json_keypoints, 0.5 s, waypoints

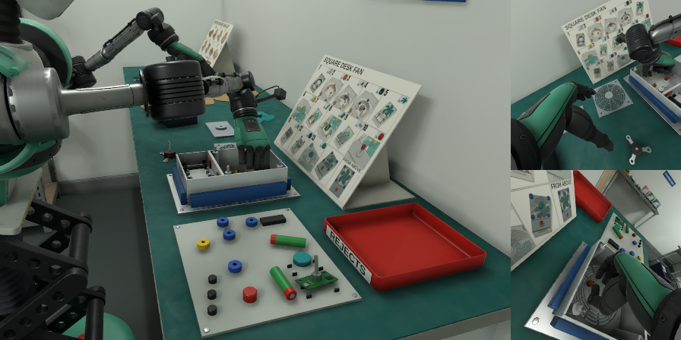R 572 -25 23, 0 1 -100, 1 -100 -1, 3, tips 17 33 104, 18 60 105, 7 43 74, -10 40 65, -22 39 59. L 469 244 171, -4 -30 -95, -100 10 1, 96, tips 15 12 123, 21 -106 124, 4 -106 125, -12 -107 122, -28 -104 102. Base. Camera 288 -856 433, 29 86 -42, 95 -31 2
{"right": {"points": [571.2, -25.8, 143.0, 571.3, -13.1, 23.1, 571.7, -36.3, 22.9], "thumb": [17.2, 33.4, 104.3], "index": [18.4, 60.1, 105.4], "middle": [6.7, 43.1, 73.5], "ring": [-9.8, 40.4, 65.3], "little": [-21.7, 39.4, 59.5]}, "left": {"points": [473.8, 280.1, 285.1, 411.7, 250.0, 171.0, 527.1, 238.8, 170.1], "thumb": [15.1, 12.1, 123.1], "index": [21.1, -105.7, 124.2], "middle": [4.0, -106.2, 125.3], "ring": [-12.5, -106.9, 121.5], "little": [-28.1, -104.4, 102.2]}, "base": [0.0, 0.0, 0.000]}

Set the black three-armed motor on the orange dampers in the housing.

{"right": {"points": [571.8, -26.0, 144.4, 571.8, -9.7, 24.5, 572.2, -39.9, 24.2], "thumb": [17.2, 28.4, 106.3], "index": [17.7, 64.4, 107.2], "middle": [6.6, 43.3, 74.1], "ring": [-9.8, 40.4, 66.3], "little": [-21.5, 39.5, 59.1]}, "left": {"points": [473.9, 279.9, 284.4, 411.6, 249.8, 170.5, 527.1, 238.6, 169.4], "index": [19.1, -105.7, 124.2], "middle": [4.0, -86.2, 122.3], "ring": [-12.5, -95.9, 122.1], "little": [-27.6, -100.4, 104.2]}, "base": [-0.1, 0.0, 0.000]}
